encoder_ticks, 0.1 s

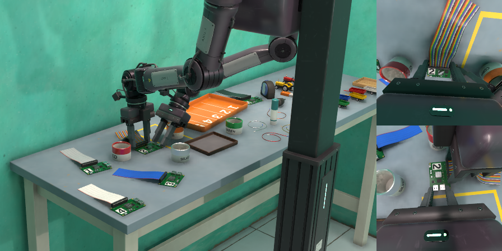R joints 7 6 -28 64 -45 -29 -15, 405 47 17, 10 62 -78, 99 -16 0, 30. L joints 11 -4 -17 64 -2 -83 11, 448 99 22, -13 3 -99, -14 -99 -1, 54. Torso joints 930. Base. Camera -743 1597 843, 52 -77 -37, -82 -57 4
2132,2121,1725,2773,1534,1716,1876,30,2173,2004,1857,2772,2024,1104,2176,54,930,0,0,2048

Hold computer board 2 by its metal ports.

2131,2121,1725,2774,1534,1716,1876,0,2167,2007,1854,2780,2026,1107,2178,69,930,0,0,2048
